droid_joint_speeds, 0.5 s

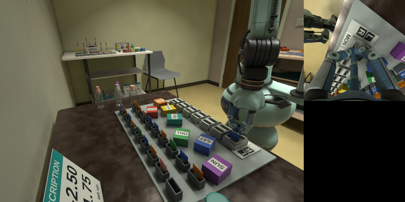R joints -48 22 129 -13 25 46, 234 279 70, 0 0 -100, 97 23 0, 0, tips 0 -8 147, 7 3 147, -6 3 148. Torso joints 287. Base. Camera 607 656 376, -17 -90 -40, -98 19 -3

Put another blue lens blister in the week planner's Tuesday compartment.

[0.00, -0.05, 0.00, 0.02, 0.05, -0.02, 0.82, 0.000, -0.035, 0.003, 0.036, 0.020, 0.005, -0.035, 0.022, 0.003, 0.000, 0.000, 0.000, 0.000]
